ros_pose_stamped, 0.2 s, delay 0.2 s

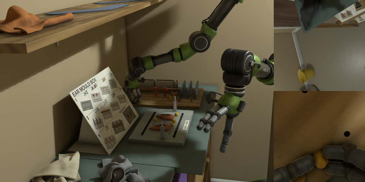R 617 -470 16, 0 0 -100, -28 96 0, 11, tips 0 -14 129, 12 13 131, -12 13 131. L 683 497 234, 66 30 -69, -63 -29 -72, 126, tips 0 75 145, 12 -74 147, -12 -74 147. Base. Camera 1176 1286 690, -30 -90 -31, -94 33 -5
right_pose: {position: {x: 0.6167, y: -0.4696, z: 0.0165}, orientation: {x: 0.141, y: -0.990, z: 0.000, w: 0.001}}
right_gripper: {position: 0.0105}
right_thumb: {thumb_x: 0.0000, thumb_y: -0.0142, thumb_z: 0.1290}
right_index: {index_x: 0.0115, index_y: 0.0134, index_z: 0.1307}
right_middle: {middle_x: -0.0115, middle_y: 0.0134, middle_z: 0.1308}
left_pose: {position: {x: 0.6830, y: 0.4970, z: 0.2337}, orientation: {x: -0.775, y: 0.495, z: -0.211, w: 0.331}}
left_gripper: {position: 0.1261}
left_thumb: {thumb_x: 0.0000, thumb_y: 0.0752, thumb_z: 0.1454}
left_index: {index_x: 0.0115, index_y: -0.0741, index_z: 0.1465}
left_middle: {middle_x: -0.0115, middle_y: -0.0741, middle_z: 0.1465}
base: {forward: 0.0000, left: 0.0000, turn_left: 0.000}

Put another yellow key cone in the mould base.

right_pose: {position: {x: 0.6170, y: -0.4699, z: 0.0229}, orientation: {x: 0.141, y: -0.990, z: 0.000, w: 0.000}}
right_gripper: {position: 0.0000}
right_thumb: {thumb_x: 0.0000, thumb_y: -0.0098, thumb_z: 0.1265}
right_index: {index_x: 0.0115, index_y: 0.0100, index_z: 0.1286}
right_middle: {middle_x: -0.0115, middle_y: 0.0087, middle_z: 0.1280}
left_pose: {position: {x: 0.6829, y: 0.4970, z: 0.2338}, orientation: {x: -0.775, y: 0.495, z: -0.212, w: 0.331}}
